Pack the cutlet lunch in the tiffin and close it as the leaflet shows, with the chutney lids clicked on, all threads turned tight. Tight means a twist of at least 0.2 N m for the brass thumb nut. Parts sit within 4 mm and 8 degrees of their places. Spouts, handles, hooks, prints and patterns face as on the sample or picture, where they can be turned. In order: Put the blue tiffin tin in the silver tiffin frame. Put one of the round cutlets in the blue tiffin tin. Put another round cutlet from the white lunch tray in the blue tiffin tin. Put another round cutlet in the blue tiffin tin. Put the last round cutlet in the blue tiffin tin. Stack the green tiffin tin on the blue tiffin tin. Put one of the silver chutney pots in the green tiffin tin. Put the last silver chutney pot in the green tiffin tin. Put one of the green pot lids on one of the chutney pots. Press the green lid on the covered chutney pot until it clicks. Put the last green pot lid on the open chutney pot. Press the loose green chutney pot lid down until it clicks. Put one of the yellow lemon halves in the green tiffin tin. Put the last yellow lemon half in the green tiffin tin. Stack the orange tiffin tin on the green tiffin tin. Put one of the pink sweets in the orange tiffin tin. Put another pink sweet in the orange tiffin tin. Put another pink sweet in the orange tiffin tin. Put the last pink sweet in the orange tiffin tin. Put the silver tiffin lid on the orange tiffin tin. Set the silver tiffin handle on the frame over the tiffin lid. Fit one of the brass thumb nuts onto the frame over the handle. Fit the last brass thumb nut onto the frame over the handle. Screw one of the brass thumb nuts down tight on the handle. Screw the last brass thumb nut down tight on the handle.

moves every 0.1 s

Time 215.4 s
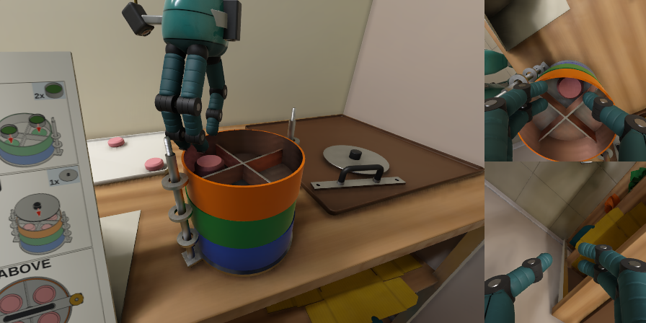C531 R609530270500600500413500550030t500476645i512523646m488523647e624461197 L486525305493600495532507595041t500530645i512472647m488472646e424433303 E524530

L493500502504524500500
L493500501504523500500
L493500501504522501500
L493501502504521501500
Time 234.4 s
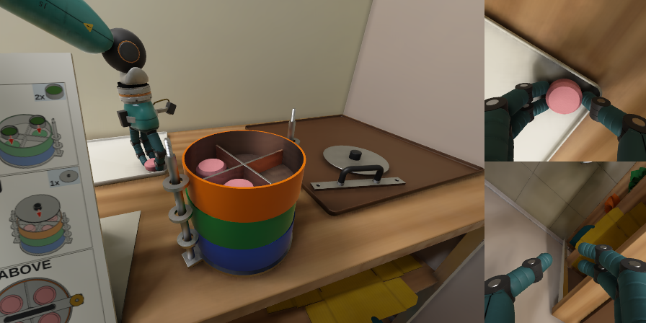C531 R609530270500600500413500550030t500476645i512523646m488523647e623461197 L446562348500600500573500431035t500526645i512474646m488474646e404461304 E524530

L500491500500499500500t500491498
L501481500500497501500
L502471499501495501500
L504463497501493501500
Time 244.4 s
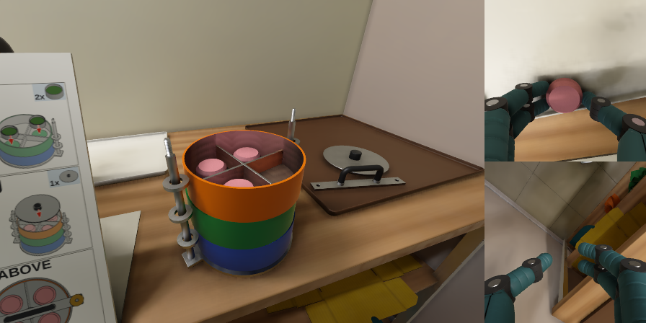C531 R609530270500600500413500550030t500476645i512523646m488523647e623461197 L402562330500600500600500503036t500527645i512474647m488475647e377452282 E524530

L500499500t500492498m500505499
L500491500500503500500i500507499
L500480500500506500500m500506499
L500469499500509500500
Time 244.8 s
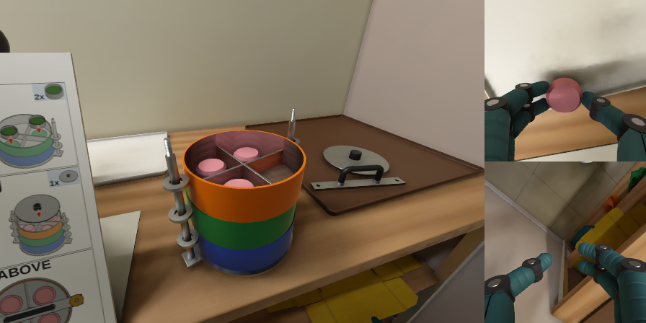C531 R609530270500600500413500550030t500476645i512523646m488523647e623461197 L402556330499600500600501497035t500527646i512474647m488475647e375450280 E524530

L500460499501511500500i500507498m500506498
L500452499501514499500
L502448499501516500500t500491498
L510448499501518500500i500507498
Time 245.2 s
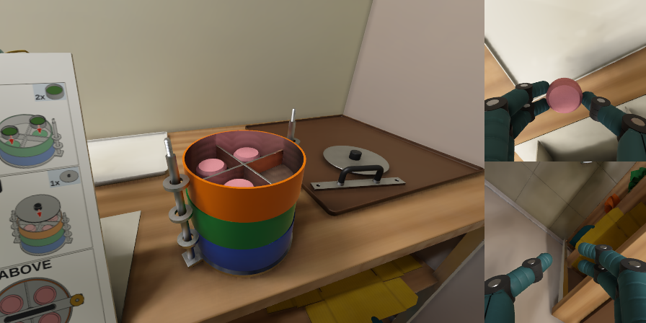C531 R609530270500600500413500550030t500476645i512523646m488523647e624461197 L403535330500600502597501476035t500527646i512474647m488475646e369447269 E524530

L520452499501520500500
L534464498501520500500
L546477497501520501500
L552489497501519501500
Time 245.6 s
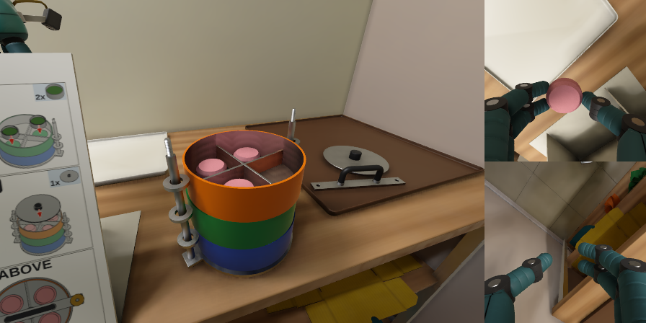C531 R609530270500600500413500550030t500476645i512523646m488523647e623461197 L419521329500600505585502448035t500527646i512474647m488475646e370445270 E524530

L554496497501517500500
L555499497501516500500
L556500497501515500500e526493532
L555500496501515500500e531493531
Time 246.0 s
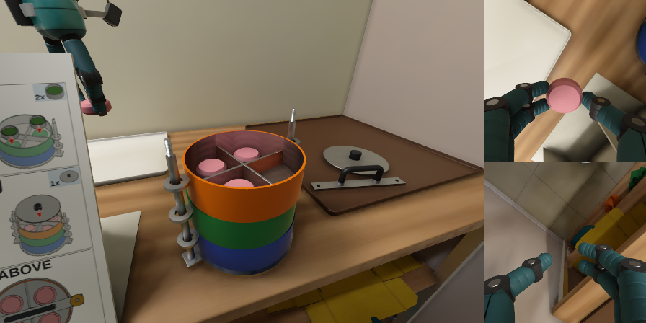C531 R609530270500600500413500550030t500476645i512523646m488523647e623461197 L442521327501600506570503429035t500527646i512474647m488475646e380443282 E524530

L555499495501516501500e533494530
L554500493501517501500e534495528
L555498491502517500500e536494525
L553499488502516500500e538495523
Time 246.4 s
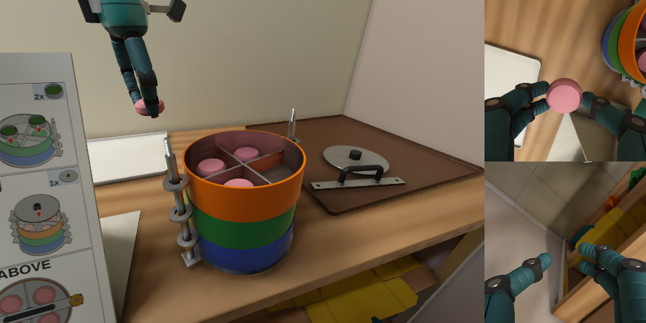C531 R609530270500600500413500550030t500476645i512523646m488523647e623461197 L463520324501600507553506415035t500527646i512474647m488475646e395441294 E524530

L553500484501516501500e541496522
L552499481501516501500e542496519
L550498478502516501500e542495515
L548499474502517501500e543495512
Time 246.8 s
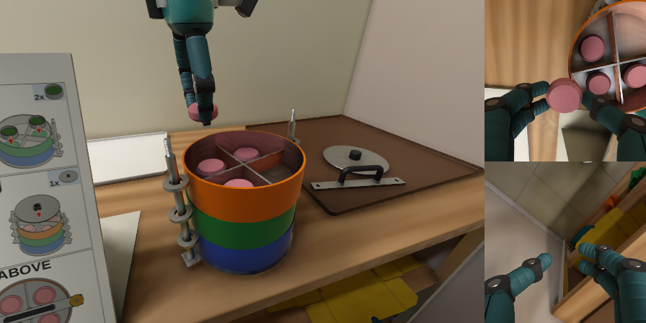C531 R609530270500600500413500550030t500476645i512523646m488523647e623461197 L488520314501600510528509404035t500527646i512474647m488475646e414439302 E524530

L546500471501517501500e543496510
L544501469501516501500e544498508
L540503470501515501500e542500506
L529507478501513501500e533501503
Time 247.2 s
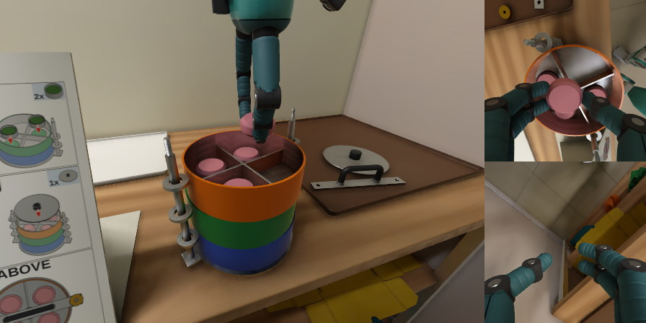C531 R609530270500600500413500550030t500476645i512523646m488523647e623461197 L506521301502599511504511401035t500527646i512474647m488475646e433437306 E524530

L518510487501510500500
L508507494
hold
hold
L500500501500500500500
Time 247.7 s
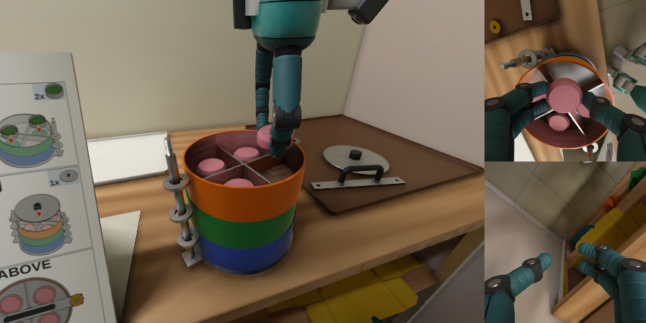C531 R609530270500600500413500550030t500476645i512523646m488523647e624461197 L509523299503599512498512401035t500527646i512474647m488475646e439439306 E524530

L500501500
L502506500500500501500
L503512500499499501500
L504514500499499501500
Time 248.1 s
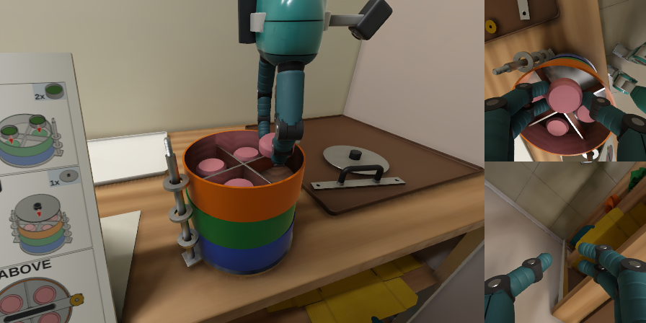C531 R609530270500600500413500550030t500476645i512523646m488523647e623461197 L510527299501599511499511401035t500527646i512474647m488475646e440440307 E524530

L503513500
L501511499
L500509500
L500505500
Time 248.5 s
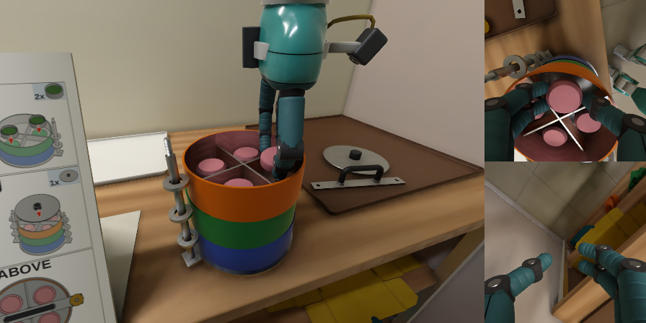C531 R609530270500600500413500550030t500476645i512523646m488523647e624461197 L510531299501599511499511401035t500527646i512474647m488475646e443443308 E524530

Lt500493498i500505499m500504499
Lt500498500i500502500m500502500
Lt500501500i500499500m500499500
Lt500502500i500498500m500498500
L500500500t500503500i500497500m500497500
Lm500497500
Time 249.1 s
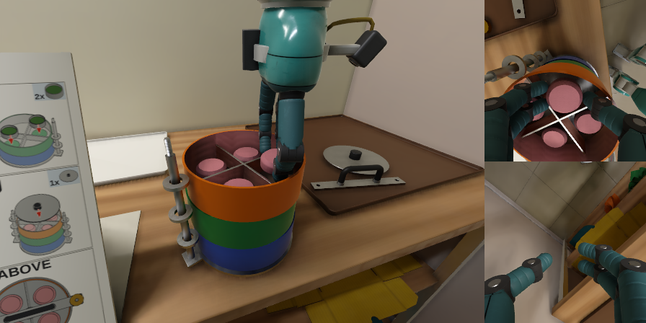C531 R609530270500600500413500550030t500476645i512523646m488523647e624461197 L510531299501599511499511401040t500529646i512472647m488473646e443443308 E524530

Lt500502500
hold
hold
L500497500
L500495500
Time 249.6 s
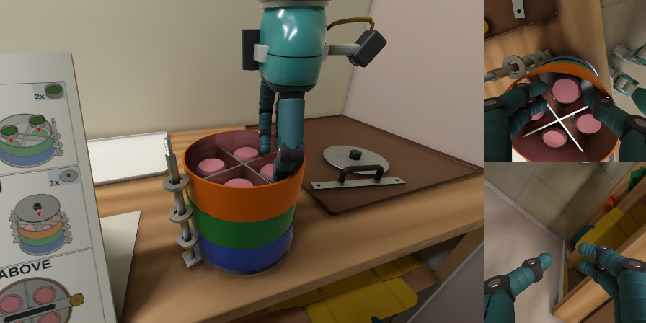C531 R609530270500600500413500550030t500476645i512523646m488523647e624461197 L510531299501599511499511401043t500531646i512470647m488471646e443443308 E524530

L500496500
L500498500
Lm500499500
hold
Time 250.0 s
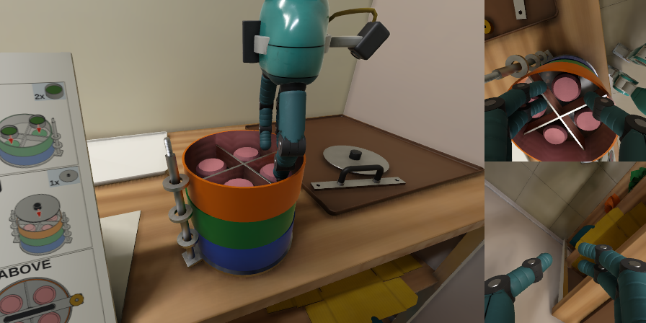C531 R609530270500600500413500550030t500476645i512523646m488523647e624461197 L510530299501599511499511401043t500531646i512470647m488471646e442443307 E524530

L500499500500499500500
L499493500500493500500
L496485501499487499500
L490477501498480498500
